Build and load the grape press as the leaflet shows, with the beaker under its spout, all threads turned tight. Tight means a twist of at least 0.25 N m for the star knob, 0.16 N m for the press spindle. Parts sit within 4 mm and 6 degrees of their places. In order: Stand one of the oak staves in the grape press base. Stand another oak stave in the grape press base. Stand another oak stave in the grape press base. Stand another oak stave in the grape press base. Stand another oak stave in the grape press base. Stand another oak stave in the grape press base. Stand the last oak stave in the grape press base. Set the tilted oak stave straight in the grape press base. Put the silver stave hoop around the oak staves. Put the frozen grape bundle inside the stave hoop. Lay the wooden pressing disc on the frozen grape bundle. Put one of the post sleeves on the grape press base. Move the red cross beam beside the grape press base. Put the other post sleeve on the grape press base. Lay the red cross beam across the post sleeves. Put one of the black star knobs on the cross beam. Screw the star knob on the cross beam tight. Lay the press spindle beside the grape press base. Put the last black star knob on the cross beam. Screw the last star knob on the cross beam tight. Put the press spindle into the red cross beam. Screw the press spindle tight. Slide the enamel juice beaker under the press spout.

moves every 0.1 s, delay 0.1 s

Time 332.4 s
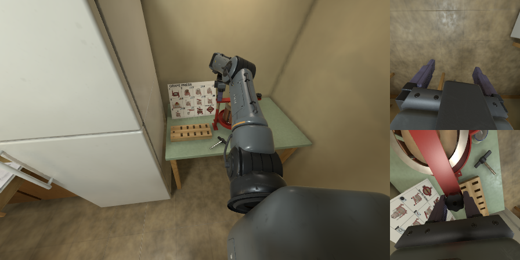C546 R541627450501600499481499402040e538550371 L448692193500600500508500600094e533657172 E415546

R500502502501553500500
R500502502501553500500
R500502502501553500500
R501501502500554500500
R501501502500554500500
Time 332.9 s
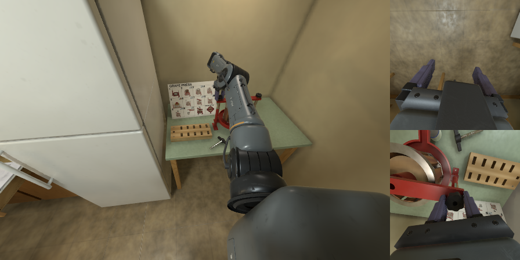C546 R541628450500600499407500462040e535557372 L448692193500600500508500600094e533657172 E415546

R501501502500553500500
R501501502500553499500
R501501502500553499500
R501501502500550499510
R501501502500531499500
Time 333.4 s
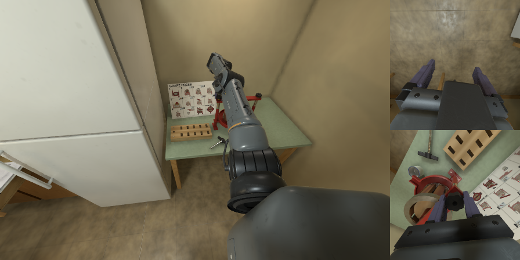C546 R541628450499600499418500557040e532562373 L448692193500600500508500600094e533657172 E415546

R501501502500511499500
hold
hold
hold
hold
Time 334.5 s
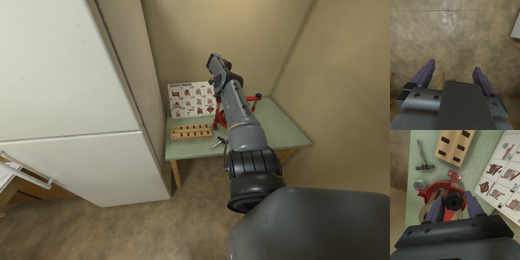C546 R541628451500600499437501578050e531562373 L448692193500600500508500600094e533657172 E415546

R500500500500479500500
R500500500500457501500
R500500500500449501500
R501500500500449500500
R500500500501449500500
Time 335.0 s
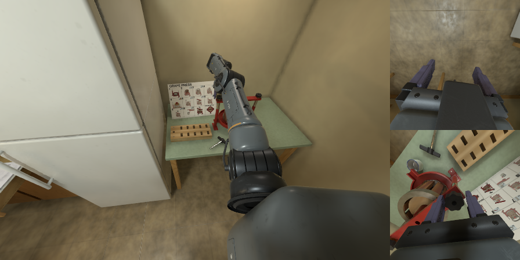C546 R541628451500600499404500528050e532561373 L448692193500600500508500600094e533657172 E415546

R499500500500449501500
R500500500500449501500
R501500500500449500500
R500500500500449500500
R500500500500448500500
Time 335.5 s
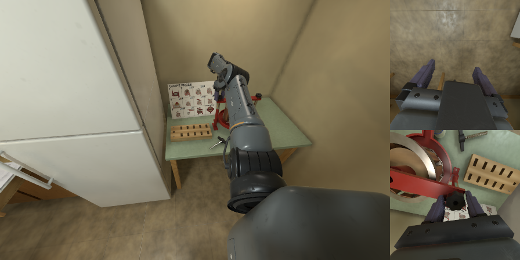C546 R541628451500600499423499436050e535557372 L448692193500600500508500600094e533657172 E415546

R500500500501449501500
R500499500501449501500
R500500500500449500500
R500500500500449500500
R500500500500449501500
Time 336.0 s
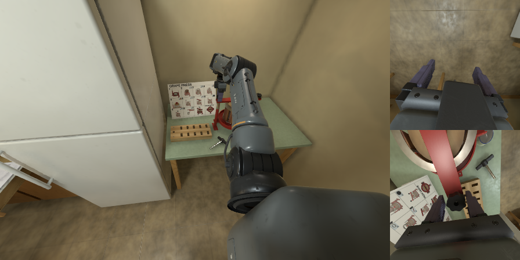C546 R541628451500600499510499401050e538549370 L448692193500600500508500600094e533657172 E415546

R500500500500453501500
R500500499500471500500
R500500500501490500500
hold
R500499500
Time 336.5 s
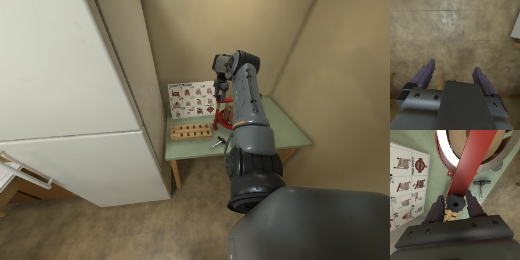C546 R541628451500600499561500421050e539544369 L448692193500600500508500600094e533657172 E415546

hold
R499500500500497500500
R500500500500479500500
R500500500500459500500
R500500500500450501500
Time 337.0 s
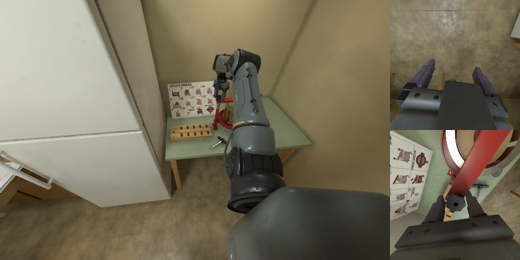C546 R541628451500600500577500436050e540543368 L448692193500600500508500600094e533657172 E415546

R500500500500449501500
R501500500500450500500
R501500500500449500500
R500500500500449501500
R500500500500449501500
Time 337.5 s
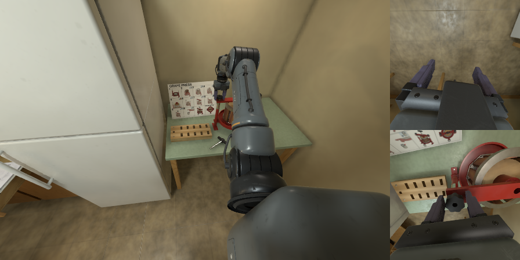C546 R541628451500600499596500528050e538540367 L448692193500600500508500600094e533657172 E415546

R500500500500449501500
R500500500500449501500
R500500500500450501500
R500500500500450501500
R500500500500449501500
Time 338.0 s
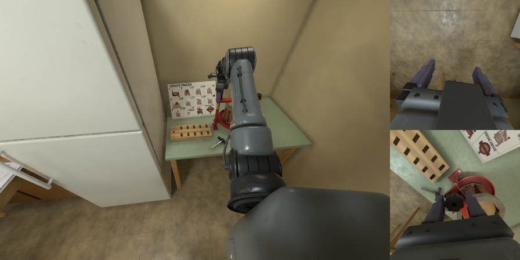C546 R541628451500600499531501595050e536540367 L448692193500600500508500600094e533657172 E415546

R500500500500449501500
R500500500500449501500
R501500500500449501500
R500500500500450501500
R500501500500450500500
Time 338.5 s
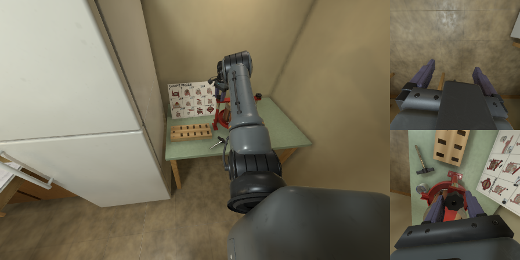C546 R541628451500600499438500579050e535545369 L448692193500600500508500600094e533657172 E415546

R500500500500449500500
R500500500500449501500
R500500500500449501500
R500501499500449500500
R500500499499450500500
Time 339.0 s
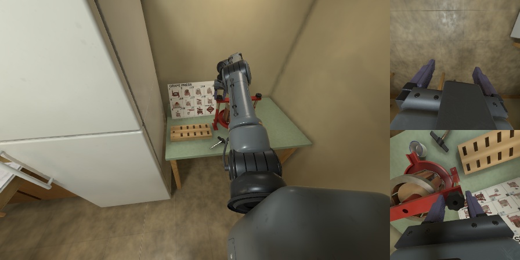C546 R541628451500600500400500493050e537553371 L448692193500600500508500600094e533657172 E415546

R500500500499453501500
R500501500500471501500
R500500500500490500500
hold
R499500500500501500486
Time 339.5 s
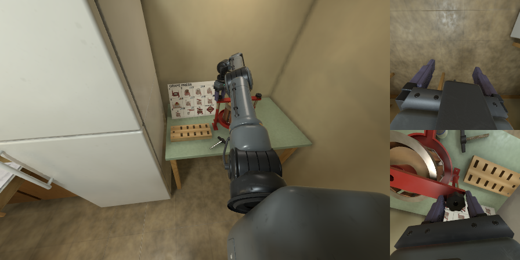C546 R541628451500600499419499441050e541559372 L448692193500600500508500600094e533657172 E415546

hold
R500500500500500500500
hold
hold
hold
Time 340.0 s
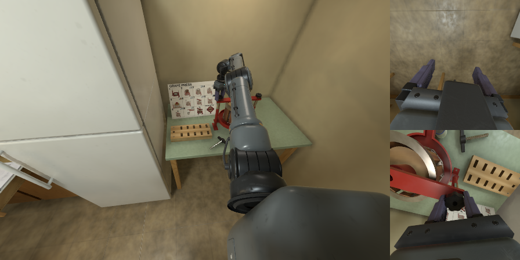C546 R541628451500600499419499441040e541559372 L448692193500600500508500600094e533657172 E415546

hold
R501500501500500500494
hold
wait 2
R501500501500522500500
R501500501500544499500
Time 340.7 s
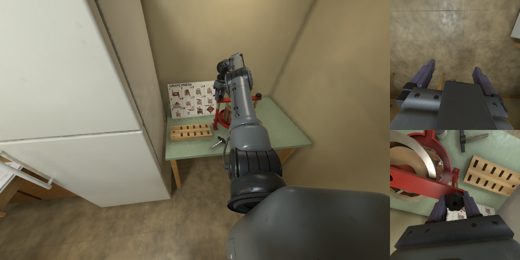C546 R541628451500600499417499445040e541559372 L448692193500600500508500600094e533657172 E415546

R501500500500551499500
R501500500500552499500
R501500500500552499500
R501500501500552499500
R501500501500551499500
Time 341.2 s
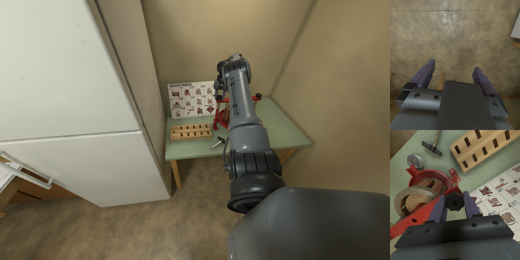C546 R541628451499600499407499537040e537551371 L448692193500600500508500600094e533657172 E415546

R500500501500551499500
R500500501499551499500
R500500501499551499500
R500500501500551499500
R500500501500551499500
